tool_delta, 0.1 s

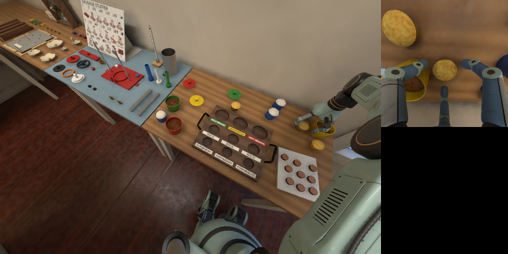R 596 566 329, 0 100 -1, -50 1 87, 74, tips 0 -45 147, 39 22 147, -39 22 147. Base. Camera 613, 0 88 48, 100 0 0

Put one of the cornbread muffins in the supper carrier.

R501500510500500500501t500500500i500500500m500500500 B500500500
